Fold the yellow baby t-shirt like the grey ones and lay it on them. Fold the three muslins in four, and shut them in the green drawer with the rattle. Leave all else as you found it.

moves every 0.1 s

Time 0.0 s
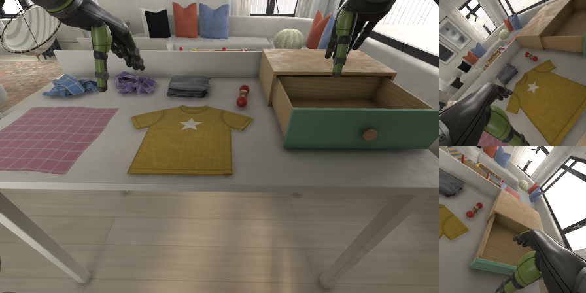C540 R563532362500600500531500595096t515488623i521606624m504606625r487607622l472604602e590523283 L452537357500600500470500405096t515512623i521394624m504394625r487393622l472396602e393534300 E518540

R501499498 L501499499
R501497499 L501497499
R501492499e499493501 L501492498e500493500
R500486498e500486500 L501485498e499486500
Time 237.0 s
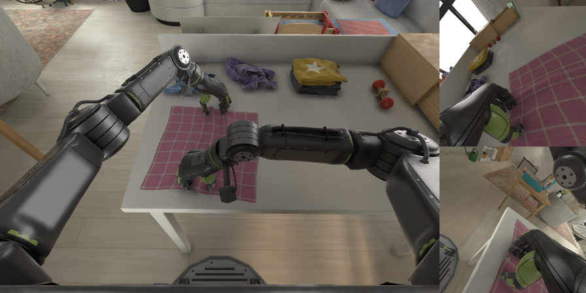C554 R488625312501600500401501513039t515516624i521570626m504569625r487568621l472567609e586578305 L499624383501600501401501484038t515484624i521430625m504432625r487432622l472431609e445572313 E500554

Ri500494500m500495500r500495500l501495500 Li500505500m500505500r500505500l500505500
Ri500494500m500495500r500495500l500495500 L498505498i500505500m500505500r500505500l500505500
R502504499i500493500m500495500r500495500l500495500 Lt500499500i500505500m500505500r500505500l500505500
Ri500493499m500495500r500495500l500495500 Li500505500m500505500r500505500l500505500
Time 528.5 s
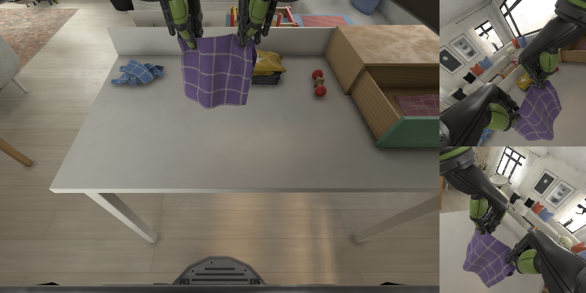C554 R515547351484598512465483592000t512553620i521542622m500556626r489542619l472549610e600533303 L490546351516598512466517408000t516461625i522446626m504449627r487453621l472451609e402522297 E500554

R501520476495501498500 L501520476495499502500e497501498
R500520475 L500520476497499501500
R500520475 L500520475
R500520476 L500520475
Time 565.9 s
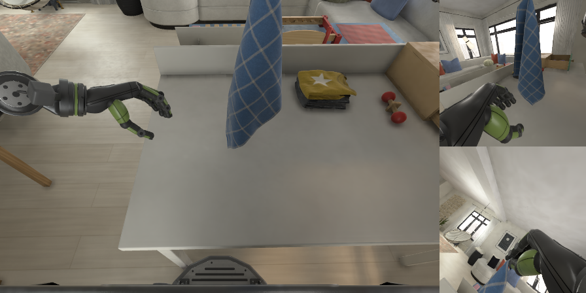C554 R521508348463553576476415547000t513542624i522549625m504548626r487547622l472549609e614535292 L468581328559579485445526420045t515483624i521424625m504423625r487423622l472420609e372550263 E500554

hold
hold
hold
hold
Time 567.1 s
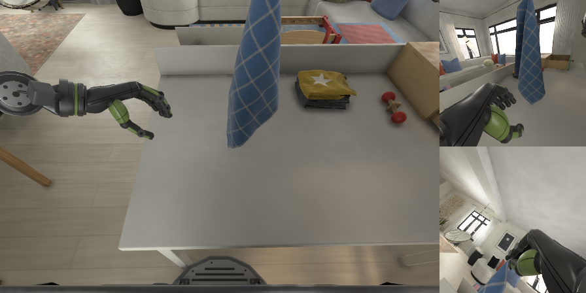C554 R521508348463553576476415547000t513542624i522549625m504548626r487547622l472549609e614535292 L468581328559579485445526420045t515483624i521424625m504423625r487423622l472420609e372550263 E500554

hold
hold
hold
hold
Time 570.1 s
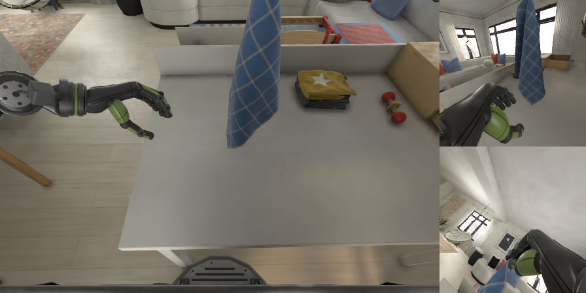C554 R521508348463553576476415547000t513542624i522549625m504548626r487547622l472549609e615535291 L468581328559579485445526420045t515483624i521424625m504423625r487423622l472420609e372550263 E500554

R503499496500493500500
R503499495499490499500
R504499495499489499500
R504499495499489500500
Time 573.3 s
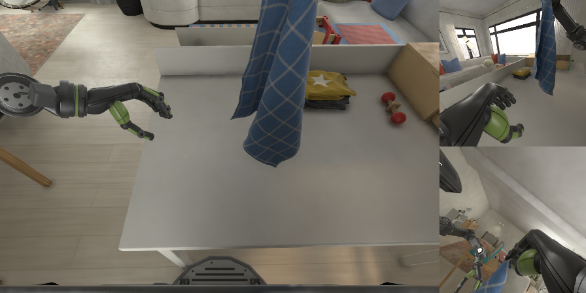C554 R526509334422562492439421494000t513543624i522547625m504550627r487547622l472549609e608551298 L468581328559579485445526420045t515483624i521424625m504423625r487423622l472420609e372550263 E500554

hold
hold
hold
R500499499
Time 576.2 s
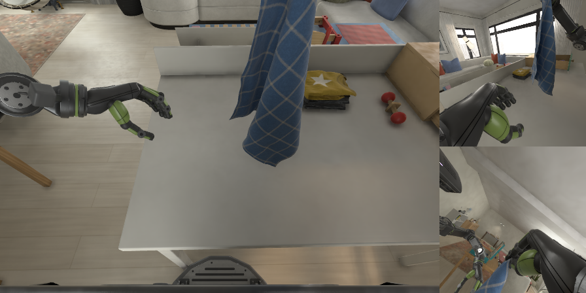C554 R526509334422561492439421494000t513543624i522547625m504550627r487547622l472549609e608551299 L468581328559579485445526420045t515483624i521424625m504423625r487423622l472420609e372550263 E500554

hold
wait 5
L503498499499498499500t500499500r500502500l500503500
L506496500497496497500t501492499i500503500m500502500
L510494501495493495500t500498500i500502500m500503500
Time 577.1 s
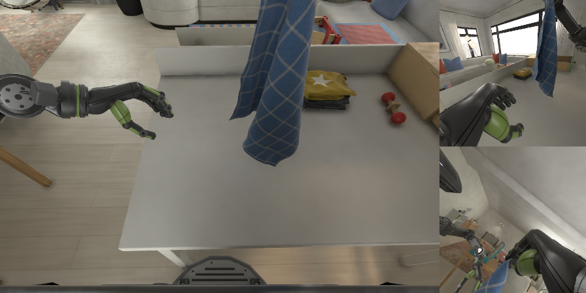C554 R526509334422562492439421494000t513543624i522547625m504550627r487547622l472549609e608551299 L469581328560578485447525419044t515482624i521424625m504423625r487424622l472422609e372550263 E500554

L513494501493492494500t500492499i500504500
L515494502493491494500t500502500i500499500m500499500
L517494503493490494500i500499500m500500501
L518494503493490493500t500504501i500499500m500501500
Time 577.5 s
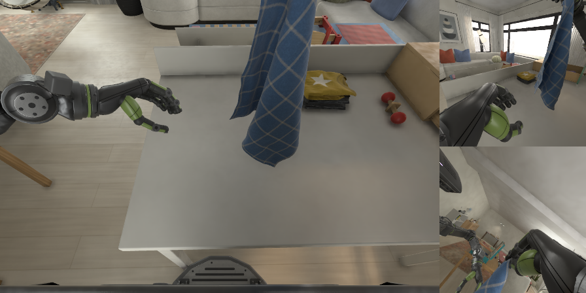C554 R526509334422562492439421494000t513543624i522547625m504550627r487547622l472549609e608551299 L476578330570570486462520410039t515479624i521425625m504425625r487425622l472423609e374549266 E500554

L519496503493491493500m500501500
L520497503492491494500
L521497503492490494500e508498518
L522498504493490494500
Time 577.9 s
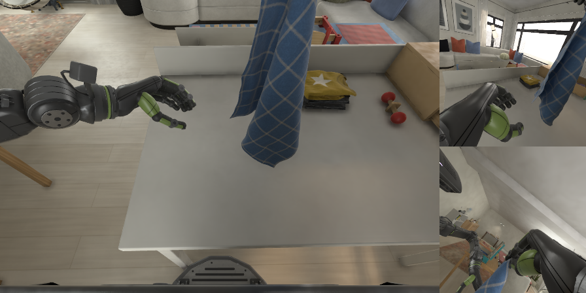C554 R526509334422561492439421494000t513543624i522547625m504550627r487547622l472549609e608551299 L485576332578562489477513404040t515481624i521425625m504426625r487425622l472423609e376548273 E500554

L524499504493491493500
L525499505493491493500
L526499506493491494500
L522498506494492495500
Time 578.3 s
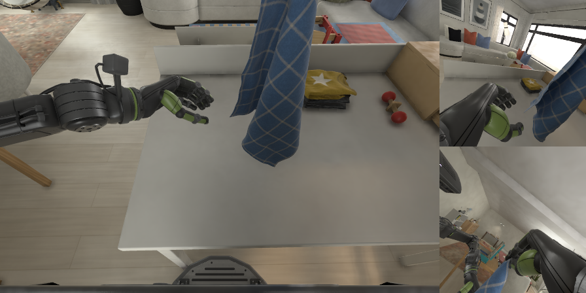C554 R526508334422562492439421494000t513543624i522547625m504550627r487547622l472549609e608550299 L496576334584554494490504401040t515481624i521425625m504426625r487425622l472423609e382554282 E500554

L516499504496494496500
L508499501498496498500
hold
hold
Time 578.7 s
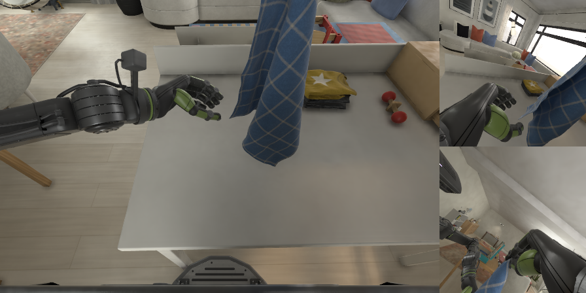C554 R526508334422561492439421494000t513543624i522547625m504550627r487547622l472549609e607550299 L500575336586550497497500400040t515481624i521425625m504426625r487425622l472423609e386558286 E500554

hold
L500499499
hold
L501499499
L503500499
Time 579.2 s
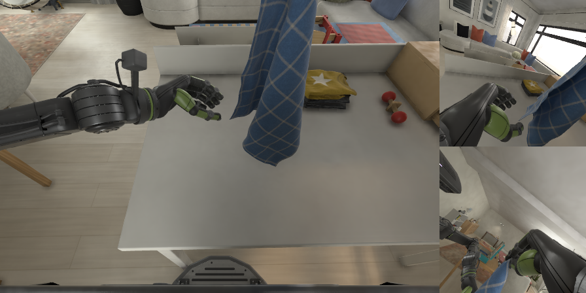C554 R526508334422561492439421494000t513543624i522547625m504550627r487547622l472549609e608551299 L500575336586550497497500400040t515481624i521425625m504426625r487425622l472423609e386558287 E500554

L506501499
L509503499
L511504499
L512504499e508504509
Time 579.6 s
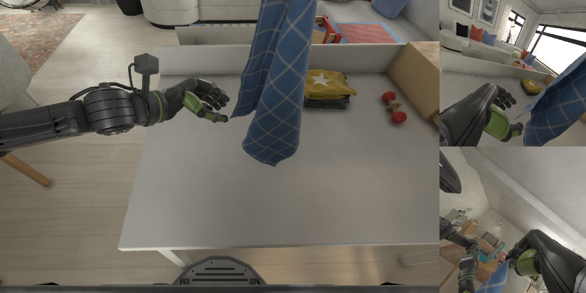C554 R526508334422561492439421494000t513543624i522547625m504550627r487547622l472549609e608551299 L504577336586550497497500400040t515481624i521425625m504426625r487425622l472423609e389560289 E500554

L513503499500501499500e511503510
L513503499
L512504499
L509502499
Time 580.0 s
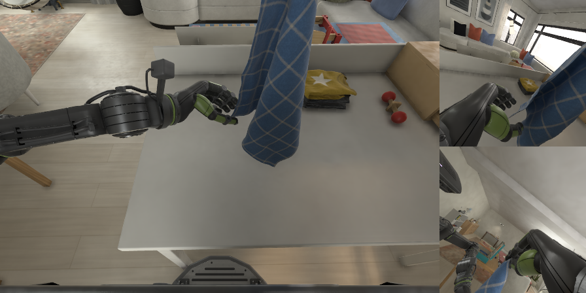C554 R526508334422561492439421494000t513543624i522547625m504550627r487547622l472549609e608551299 L510579336587550496496500400040t515481624i521425625m504426625r487425622l472423609e393562293 E500554

L507502499
hold
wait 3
L500499499
Lt500495500i500504500m500505500r500505500l500506500
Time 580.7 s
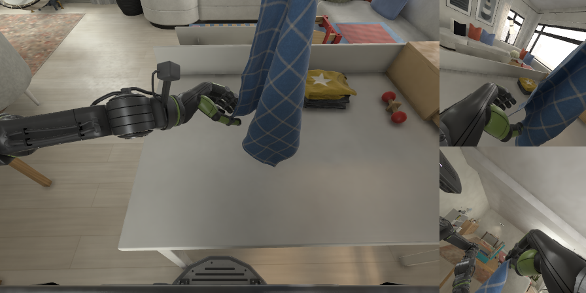C554 R526508334422561492439421494000t513543624i522547625m504550627r487547622l472549609e608551299 L511580336587550496496500400040t515481624i521425625m504426625r487425622l472423609e394564294 E500554

hold
Lt500495500i500504500m500505500r500505500l500506500
Lt500496500i500504500m500505500r500505500l501505500
Lt500496500i500504500m500505500r500505500l501505500
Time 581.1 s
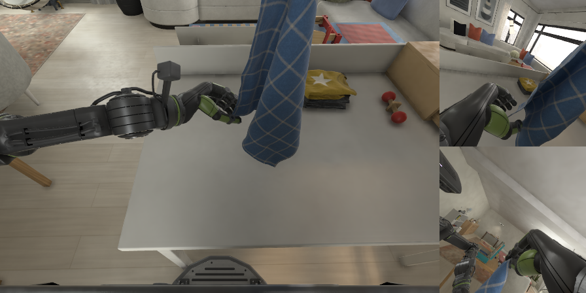C554 R526508334422561492439421494000t513543624i522547625m504550627r487547622l472549609e608551299 L511580336587550496496500400029t515475625i521431625m504432625r487431622l472431609e394564294 E500554

Lt500496500i500504500m500505500r500506500l500505500
Lt500495500i500504500m500505500r500506500l500504500
Lt500495500i500504500m500505500r500506500l500504500
Lt500495500i500504500m500505500r500506500l500505500
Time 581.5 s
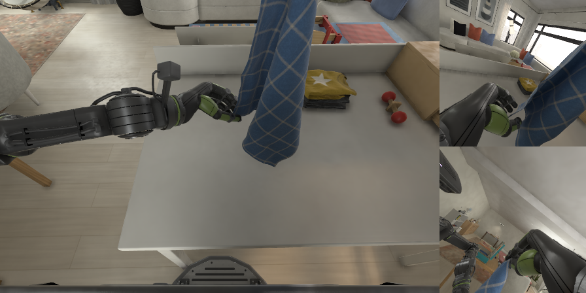C554 R526508334422561492439421494000t513543624i522547625m504550627r487547622l472549609e608551299 L511580336587550496496500400017t515469625i521436625m504439625r487439622l472437609e394564294 E500554

Lt500495500i500504500m500505500r500506500l500504500
Lt500495500i500504500m500505500r500506500l500505500
Lt499495500i500504500m500505500r500506500l500505500
Lt499495500i500504500m500506500r500505500l500505500
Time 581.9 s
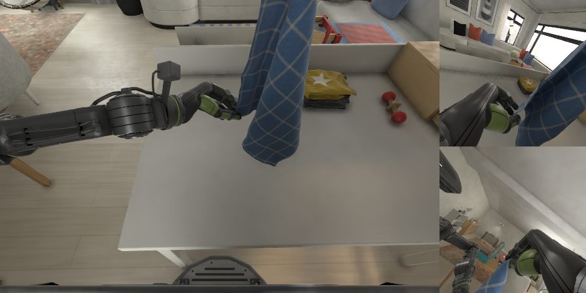C554 R526508334422561492439421494000t513543624i522547625m504550627r487547622l472549609e608551299 L511580336587550496496500400006t515463625i521441625m504445626r487446622l472443609e394564294 E500554

Lt500495500i500504500l500504500
Lt500495500i500505500m500506500r501505500l500505500
Lt500494500i500505500m500505500l500505500
Lt500493499i500506500m500505499
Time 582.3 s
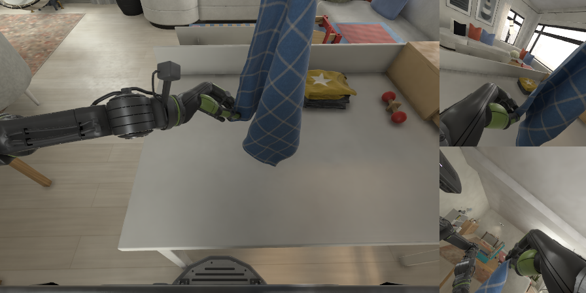C554 R526508334422561492439421494000t513543624i522547625m504550627r487547622l472549609e608551299 L511580336587550496496500400000t515461626i521445626m504450627r488452622l472449609e394564294 E500554

Lt500495499i500507499
Lt500496498i499509498
Lt502478492i498512495m501508496
Lt505461482i497519491m501512493
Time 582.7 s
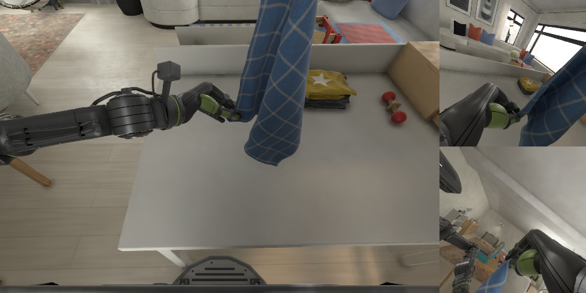C554 R526508334422561492439421494000t513543624i522547625m504550627r487547622l472549609e608551299 L511580336587550496496500400000t514463626i521449626m504451627r488453622l472451609e394564294 E500554

Lt508449470i497525486m502515491
hold
Li495523487
Lt508457472i496523487
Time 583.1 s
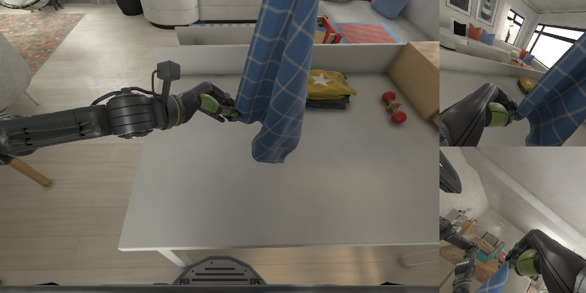C554 R526509334422562492439421494000t513543624i522547625m504550627r487547622l472549609e608551299 L511579336587550496496500400000t513454624i522450625m503451627r488453622l472451609e394563294 E500554

Lt509458473
hold
hold
hold
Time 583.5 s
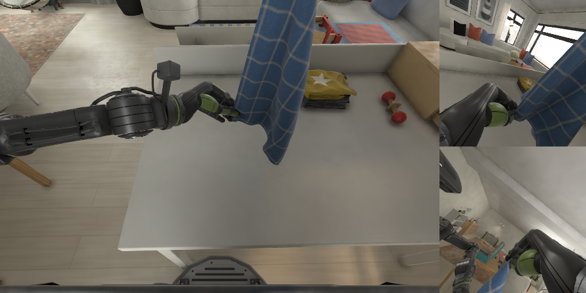C554 R526509334422561492439421494000t513543624i522547625m504550627r487547622l472549609e608551299 L511579336587550496496500400000t513453624i522449625m503451627r488453622l472451609e394563294 E500554

hold
hold
hold
hold
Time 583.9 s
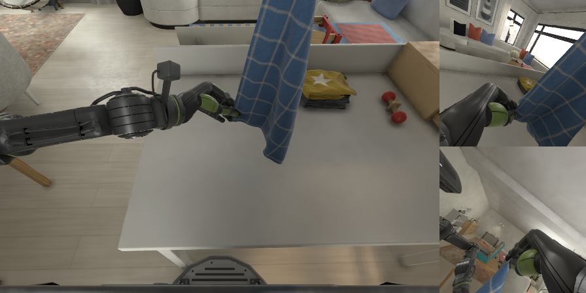C554 R526509334422561492439421494000t513543624i522547625m504550627r487547622l472549609e608551299 L511579336587550496496500400000t513453624i522449625m503451627r488453622l472451609e394563294 E500554

hold
hold
hold
hold
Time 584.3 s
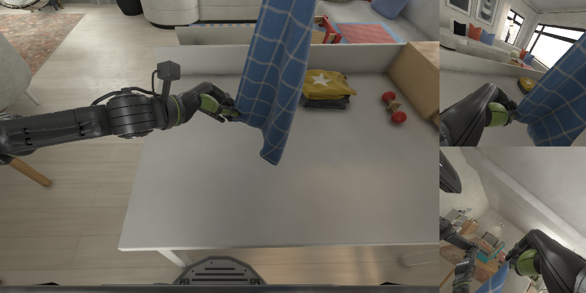C554 R526509334422561492439421494000t513543624i522547625m504550627r487547622l472549609e608551299 L511579336587550496496500400000t513453624i522449625m503451627r488453622l472451609e394563294 E500554

hold
hold
hold
hold
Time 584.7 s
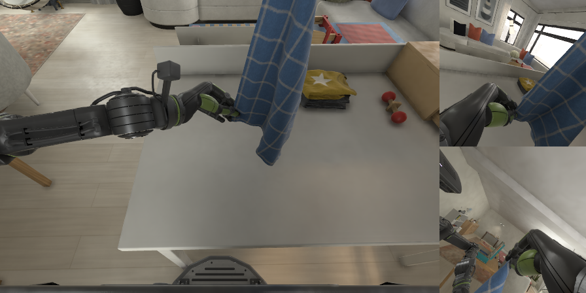C554 R526509334422561492439421494000t513543624i522547625m504550627r487547622l472549609e608551299 L511579336587550496496500400000t513453624i522449625m503451627r488453622l472451609e394563294 E500554

hold
hold
hold
hold
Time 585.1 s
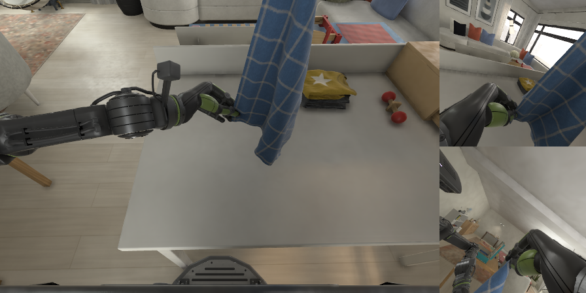C554 R526509334422561492439421494000t513543624i522547625m504550627r487547622l472549609e608551299 L511579336587550496496500400000t513453624i522449625m503451627r488453622l472451609e394563294 E500554

hold
hold
hold
hold
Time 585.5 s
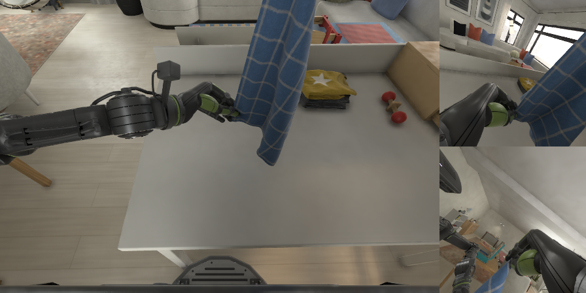C554 R526509334422561492439421494000t513543624i522547625m504550627r487547622l472549609e608551299 L511579336587550496496500400000t513453624i522449625m503451627r488453622l472451609e394563294 E500554

hold
hold
hold
hold
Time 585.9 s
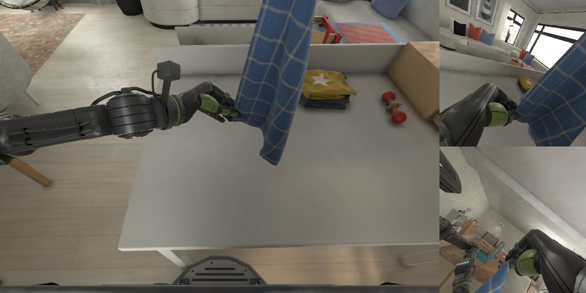C554 R526509334422561492439421494000t513543624i522547625m504550627r487547622l472549609e608551299 L511579336587550496496500400000t513453624i522449625m503451627r488453622l472451609e394563294 E500554

hold
hold
R502500498500501500500 L497496498502500502500
R506502497500502499500 L495492497504500503500
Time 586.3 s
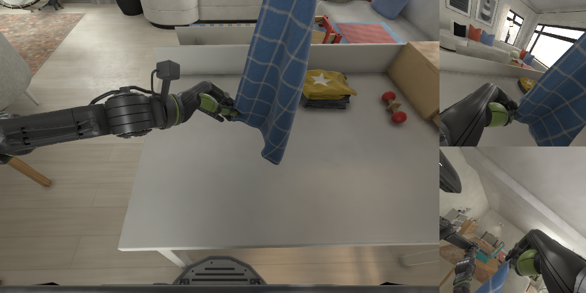C554 R527509334421562493439421494000t513543624i522547625m504550627r487547622l472549609e608551298 L510579336586551497496502400000t513453624i522450625m503450627r488453622l472451609e394563294 E500554

R510504496500503499500 L493488496506501505500
R513506496500504499500 L491484496508502507500
R514507497500505499500 L490483496509502507500
R513508497500505498500 L491483495509502507500
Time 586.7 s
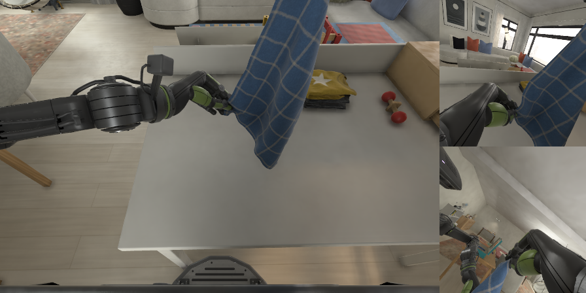C554 R532511333422562497438422498000t513543624i522547625m504550627r487547622l472549609e613553294 L507574335581558501493511401000t513453623i522449626m503450627r488453622l472451609e392557293 E500554

R513509496500505498500 L491483495509501507500
R513508496500505499500 L491482495509502507500e495481496
R512508497499504499500 L491482495508502507500e496480496
R512508496499504498500 L492483495508502507500e495483496
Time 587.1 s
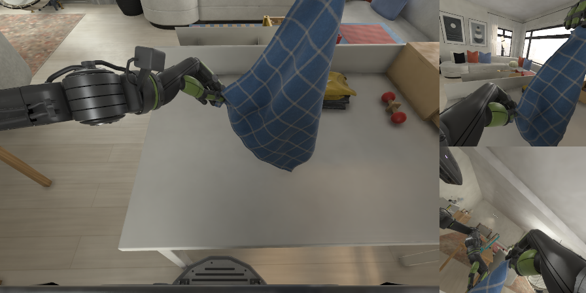C554 R538516332423564502436423503000t513543624i522547625m504550627r487547622l472549609e618555287 L503567334575566507489523403000t513452623i522449626m503449627r488453622l472451609e389550291 E500554

R512510496500505498500 L493484495508502507500
R512509496500505498500 L492482496509502507500
R512510497500505498500 L492483495509502508500
R511509497500505499500 L492483495509501508500
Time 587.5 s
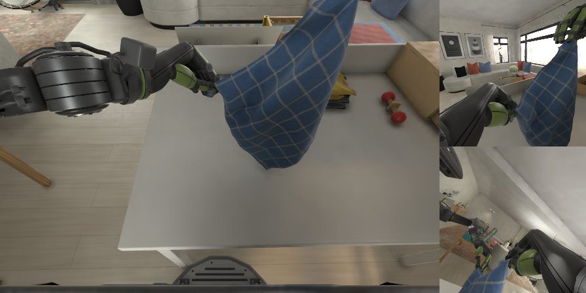C554 R543520332425566508434425508000t513543624i522547625m504550627r487547622l472549609e623556281 L499560332567573514483534407000t513451623i522449626m503449627r488453622l472451609e387543289 E500554

R511510497500505499500 L492483495509501507500
R511511496500504498500 L492483496509502507500
R510511497500504498500 L492483495508502507500
R509511497500505498500 L492482495508502507500
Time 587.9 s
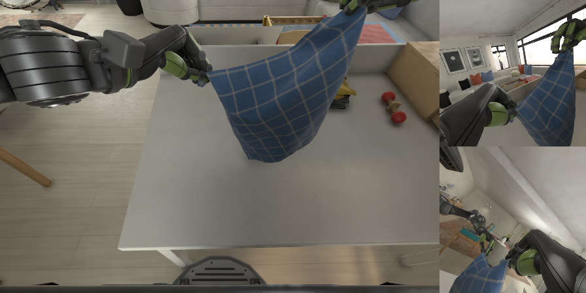C554 R548525331427568513434426512000t513543624i522547625m504550627r487547622l472549609e627557274 L496553331559577522477543413000t513451623i522448626m503449627r488453622l472451609e386538287 E500554

R510512496500505499500 L493483495509502507500
R510512496500505499500e510497478 L493483495509502507500
R510512497499505498500 L493482495509502507500e497486492
R509512497500505498500 L493482495508502507500
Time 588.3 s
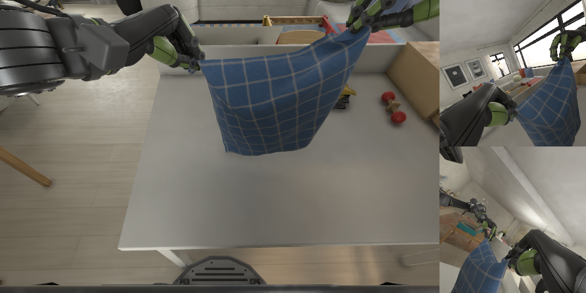C554 R553531330430569518433428518000t513543624i522547625m504550627r487547622l472549609e631556265 L492546329551580531469551420000t513451623i522448626m503449627r488453622l472451609e384533284 E500554

R509513496500505498500 L493483496508501507500
R508514497500504499500 L493484496509501507500
R507511497500503499500 L494486496507502506500
R504508497500503499500 L496490497505501504500
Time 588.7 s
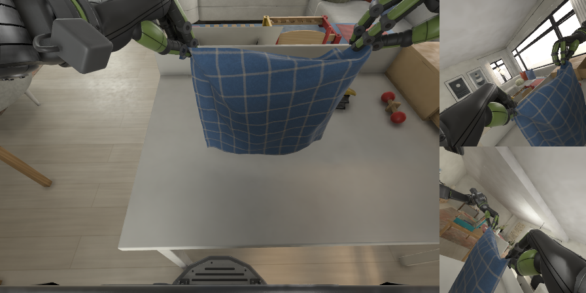C554 R557538329433570522433429522000t513543624i522547625m504550627r487547622l472549609e634555256 L489539328544581540461557427000t513450623i522448626m503449627r488453622l472451609e383529281 E500554

R501503498 L497494498503500502500
hold
hold
hold
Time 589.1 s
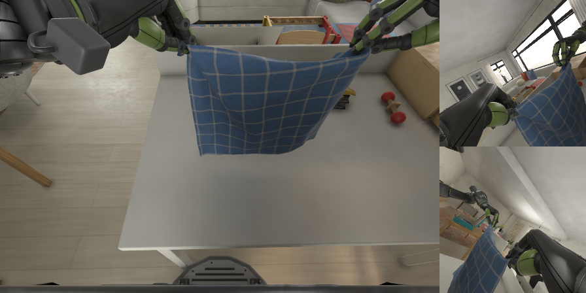C554 R557538329433571523433429523000t513543624i522547625m504550627r487547622l472549609e634554255 L489539328543580541461558428000t513450623i522448626m503449627r488453622l472451609e383528281 E500554

hold
hold
hold
hold
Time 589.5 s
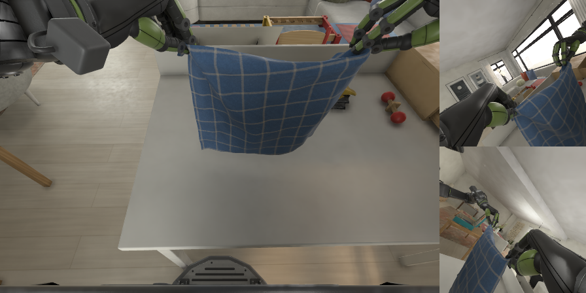C554 R557538329433571523433429523000t513543624i522547625m504550627r487547622l472549609e634554255 L489539328543580541461558428000t513450623i522448626m503449627r488453622l472451609e383528281 E500554

hold
hold
hold
hold
